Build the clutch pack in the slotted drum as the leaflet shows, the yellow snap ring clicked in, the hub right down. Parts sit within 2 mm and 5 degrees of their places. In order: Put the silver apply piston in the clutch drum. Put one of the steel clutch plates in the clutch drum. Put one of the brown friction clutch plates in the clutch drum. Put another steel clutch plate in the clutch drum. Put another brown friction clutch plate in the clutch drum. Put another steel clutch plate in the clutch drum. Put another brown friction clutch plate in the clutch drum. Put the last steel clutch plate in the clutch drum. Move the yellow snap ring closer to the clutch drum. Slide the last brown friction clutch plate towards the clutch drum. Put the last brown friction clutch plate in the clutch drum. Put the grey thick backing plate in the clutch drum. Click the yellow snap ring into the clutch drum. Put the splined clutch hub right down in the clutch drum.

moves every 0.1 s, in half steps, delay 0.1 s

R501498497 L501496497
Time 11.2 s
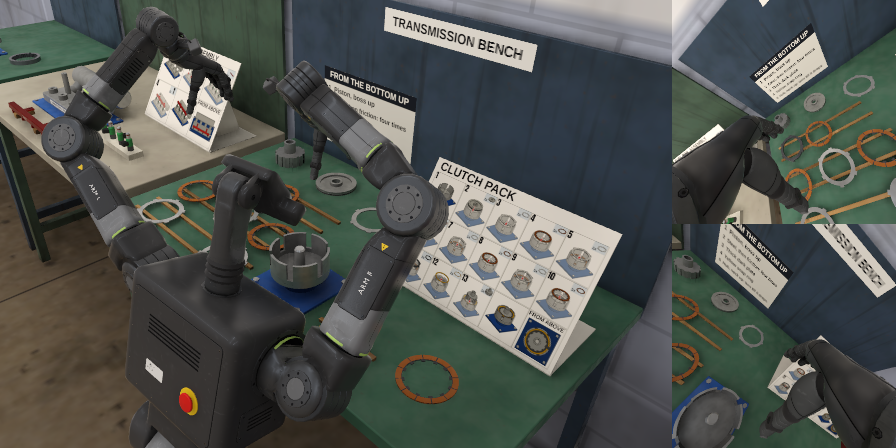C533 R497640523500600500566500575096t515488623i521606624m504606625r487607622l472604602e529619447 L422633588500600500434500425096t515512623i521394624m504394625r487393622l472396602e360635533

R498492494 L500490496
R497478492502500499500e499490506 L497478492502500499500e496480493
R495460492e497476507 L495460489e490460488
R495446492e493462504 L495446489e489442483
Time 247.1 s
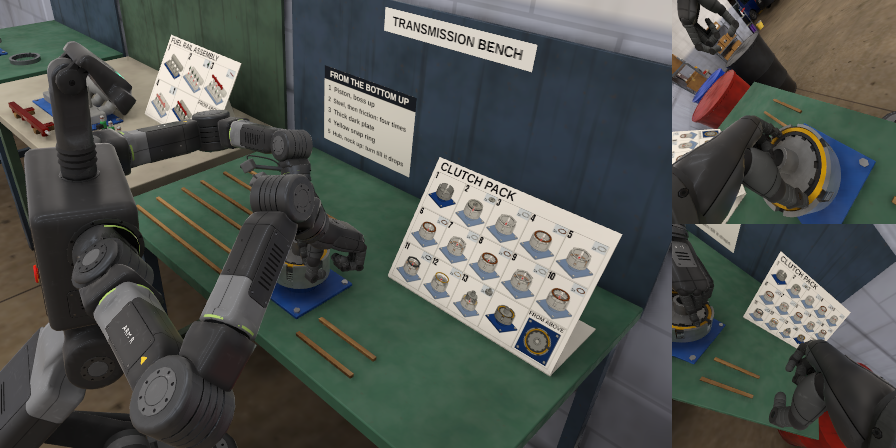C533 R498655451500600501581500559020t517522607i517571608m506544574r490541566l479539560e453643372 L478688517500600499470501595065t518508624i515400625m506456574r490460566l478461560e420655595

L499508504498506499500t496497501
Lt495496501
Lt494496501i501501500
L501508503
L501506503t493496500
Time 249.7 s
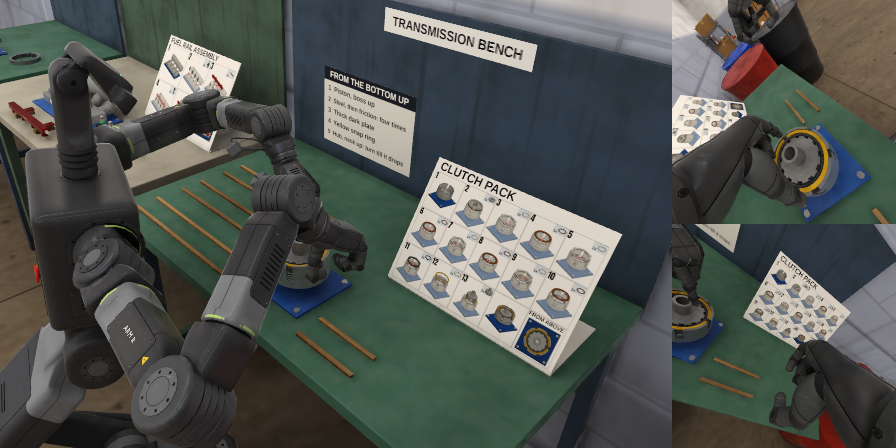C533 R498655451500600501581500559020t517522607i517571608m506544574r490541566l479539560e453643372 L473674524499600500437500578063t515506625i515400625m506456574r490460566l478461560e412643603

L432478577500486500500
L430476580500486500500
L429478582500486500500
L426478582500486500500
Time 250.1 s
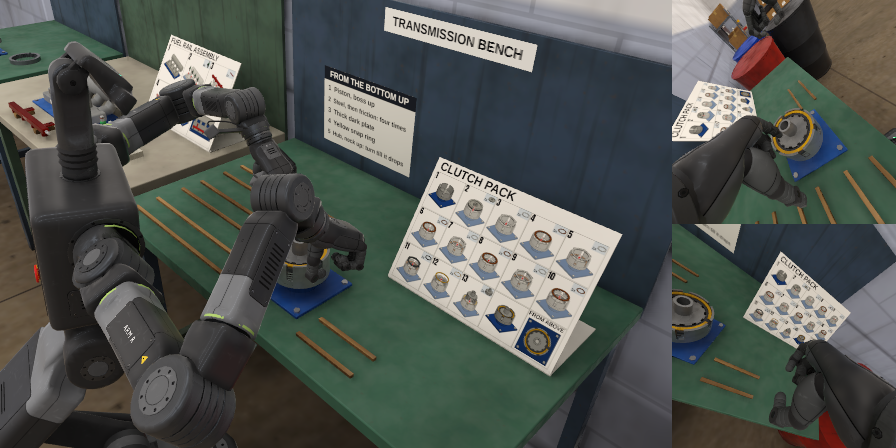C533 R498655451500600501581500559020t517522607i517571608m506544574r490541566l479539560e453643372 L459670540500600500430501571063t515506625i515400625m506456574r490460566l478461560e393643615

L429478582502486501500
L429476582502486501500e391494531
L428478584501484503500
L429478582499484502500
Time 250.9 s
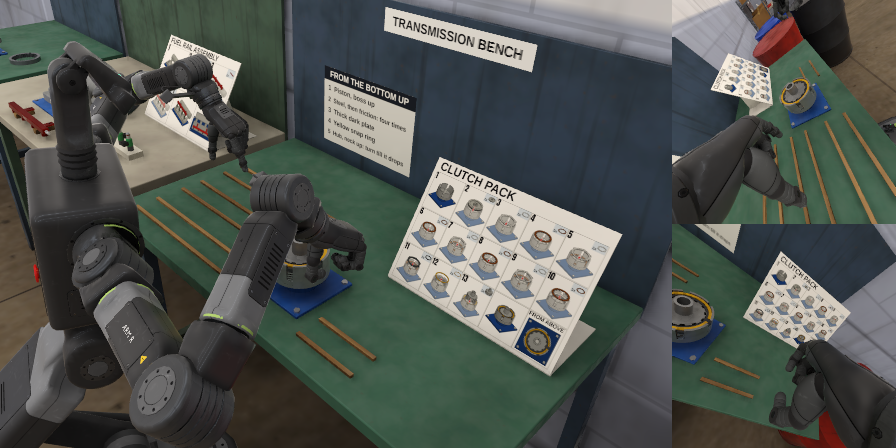C533 R498655451500600501581500559020t517522607i517571608m506544574r490541566l479539560e453643372 L430662573501600500416501555063t515506625i515400625m506456574r490460566l478461560e348644621

L430478583501484503500
L433478580499486502500
L435480577499488502500
L444482566502488501500
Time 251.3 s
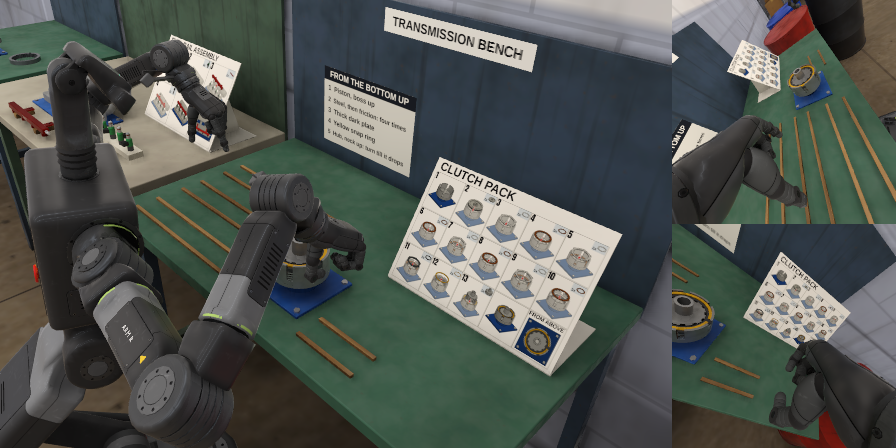C533 R498655451500600501581500559020t517522607i517571608m506544574r490541566l479539560e453643372 L415657589501600500411501546063t515506625i515400625m506456574r490460566l478461560e329646617

L456486552502490501500
L471490536502494501500
L482494522499496502500
L493496510
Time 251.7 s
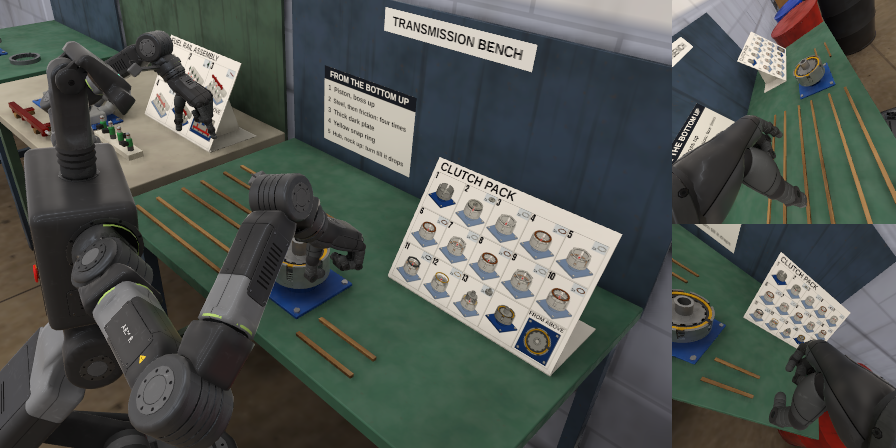C533 R498655451500600501581500559020t517522607i517571608m506544574r490541566l479539560e453643372 L408655597501600500409500541063t515506625i515400625m506456574r490460566l478461560e322647613

hold
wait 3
L503500499
L506502499
hold
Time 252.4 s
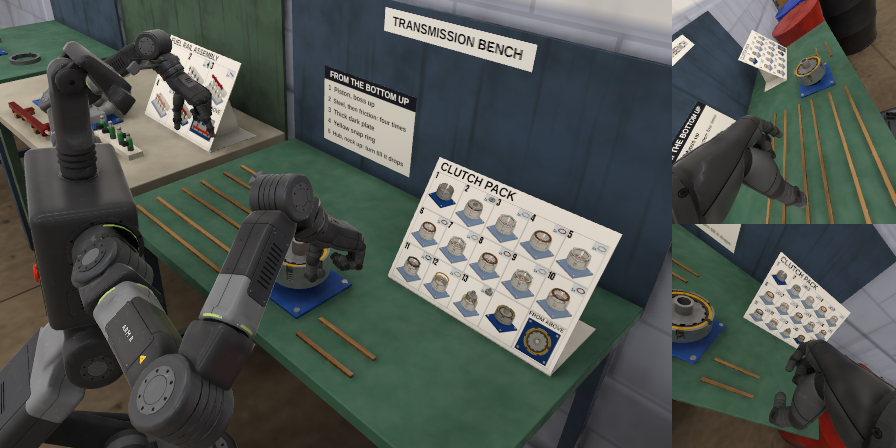C533 R498655451500600501581500559020t517522607i517571608m506544574r490541566l479539560e453643372 L408655598500600500409500541063t515506625i515400625m506456574r490460566l478461560e322647613

hold
hold
hold
hold
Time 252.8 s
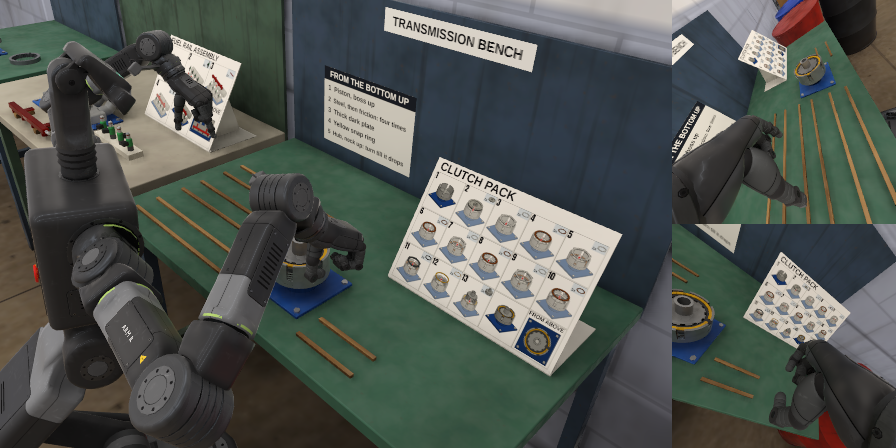C533 R498655451500600501581500559020t517522607i517571608m506544574r490541566l479539560e453643372 L408655598500600500409500541063t515506625i515400625m506456574r490460566l478461560e322647613

hold
hold
hold
hold
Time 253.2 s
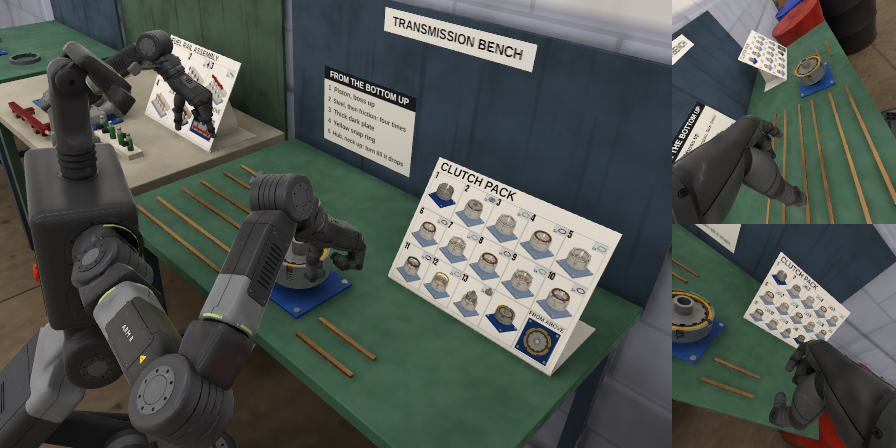C533 R498655451500600501581500559020t517522607i517571608m506544574r490541566l479539560e453643372 L408655598500600500409500541063t515506625i515400625m506456574r490460566l478461560e322647613

hold
hold
hold
hold
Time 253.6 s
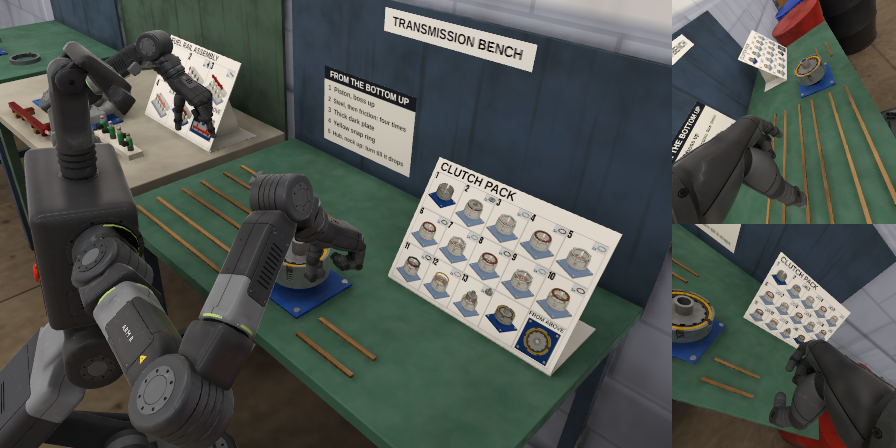C533 R498655451500600501581500559020t517522607i517571608m506544574r490541566l479539560e453643372 L408655598500600500409500541063t515506625i515400625m506456574r490460566l478461560e322647613

done
